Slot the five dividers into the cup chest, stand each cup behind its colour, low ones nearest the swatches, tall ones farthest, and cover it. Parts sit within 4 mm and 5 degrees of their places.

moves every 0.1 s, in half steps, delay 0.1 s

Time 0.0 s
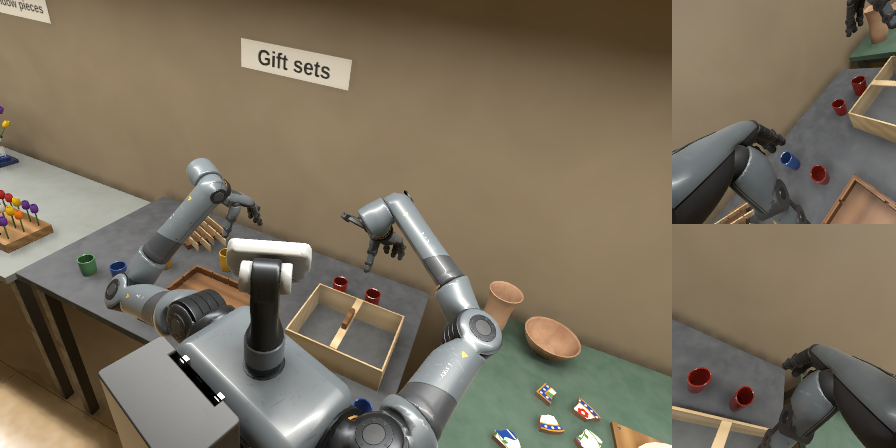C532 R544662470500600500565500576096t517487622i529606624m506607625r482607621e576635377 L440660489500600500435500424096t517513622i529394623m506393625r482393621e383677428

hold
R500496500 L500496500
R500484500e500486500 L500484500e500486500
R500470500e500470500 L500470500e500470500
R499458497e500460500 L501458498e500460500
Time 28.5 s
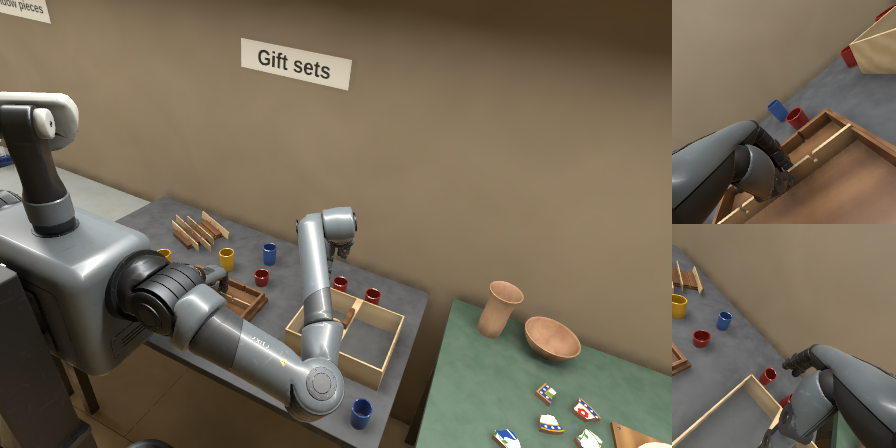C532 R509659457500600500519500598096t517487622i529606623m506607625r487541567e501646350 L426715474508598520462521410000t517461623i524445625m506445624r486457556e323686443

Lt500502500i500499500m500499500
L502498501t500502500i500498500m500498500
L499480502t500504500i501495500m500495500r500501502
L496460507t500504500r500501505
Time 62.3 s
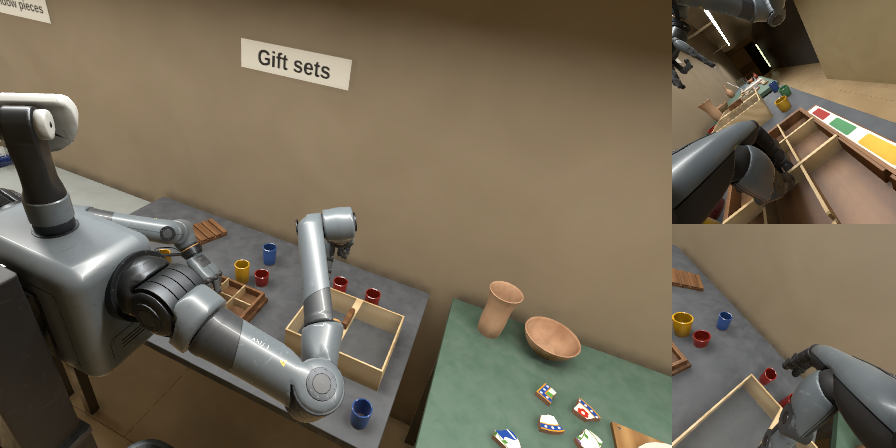C532 R509658457500600500519500598096t517487622i529606623m506607625r487541567e501646350 L418715467510598485413516547000t517463623i524445625m506447624r486457556e308655474

Lt500501499i500498499m500498499
Lt500502500i500498500m500498500
Lt500509500i501491500m500491500r500502504
L498496499t500511500i501489500m500488500r500503506
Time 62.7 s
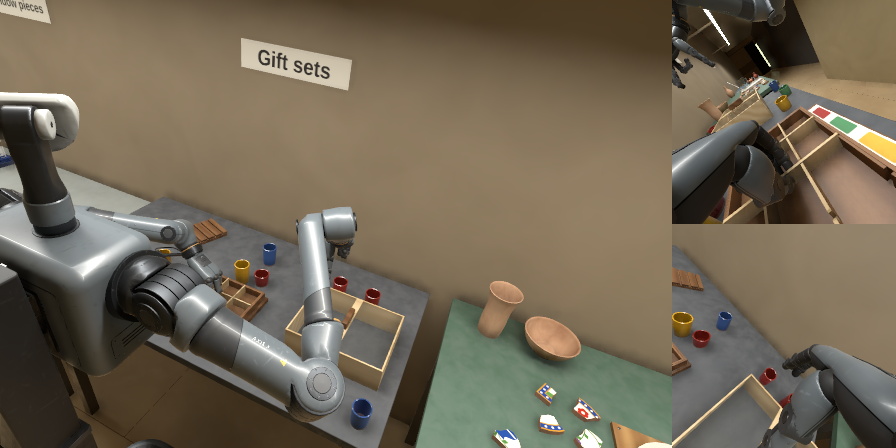C532 R509659457500600500519500598096t517487622i529606623m506607625r487541567e501646350 L418715468510598485413516547005t517465623i524442625m506444624r486457556e308655474

L498480499t500508501r500502507
L497460505r500501506
L489444530500492500500r500500504
L477440560502482501500m500499501r500500503
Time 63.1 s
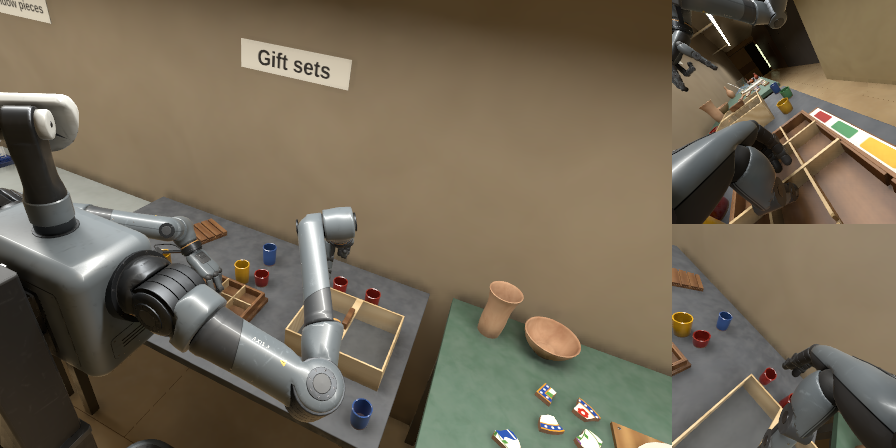C532 R510659457500600500519500598096t517487622i529606623m506607625r487541567e501646350 L417709469510598485413516546026t516474624i525432625m506433624r487460564e305651475

L466460591502468501500e462460498
L458484611502456501500
L454496623504452502500
L454498623504454502500
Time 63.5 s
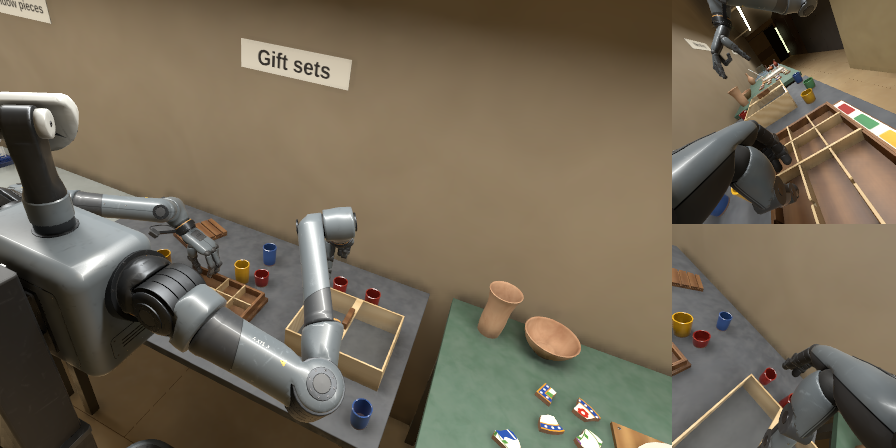C532 R509659457500600500519500598096t517487622i529606623m506607625r487541567e501646350 L408702493512599490403514518026t516474624i525432625m506432625r487460567e298644473

L455498621504456500500
L455500621504456500500
L455498621504454502500
L454498623505454503500
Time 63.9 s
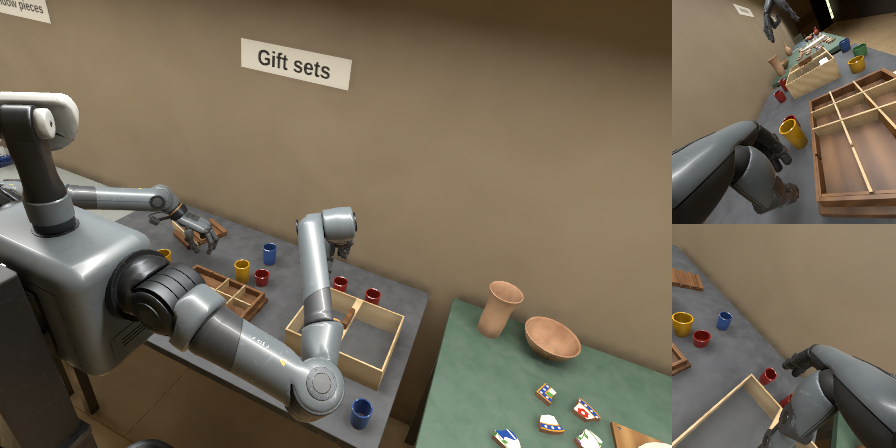C532 R509659457500600500519500598096t517487622i529606623m506607625r487541567e501646350 L400702517514599496401513489026t516474624i525432625m506432625r487460567e295642473

L454498623505456503500
L455498621504456502500e514496512
L455498621504454500500e521498516
L458498620506456501500
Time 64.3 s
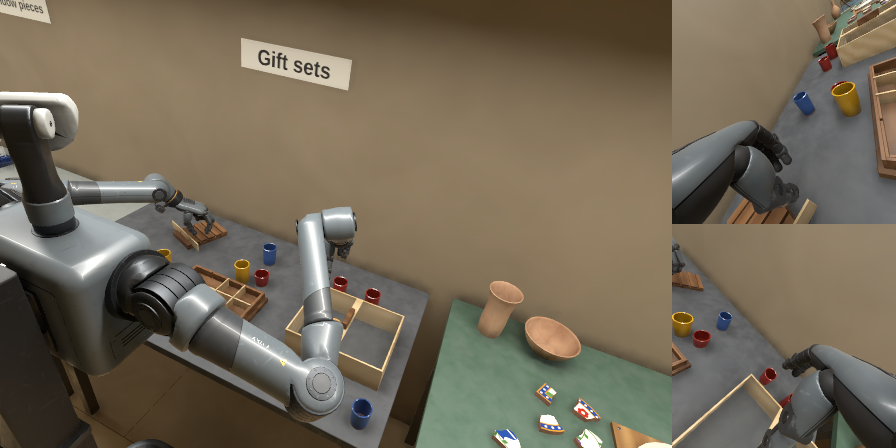C532 R509659457500600500519500598096t517487622i529606623m506607625r487541567e501646350 L390702544512599502411512457026t516474624i525432625m506432625r487460567e298641475

L461498608505460503500
L467498593504464502500
L477498569504474502500
L486500544504484502500
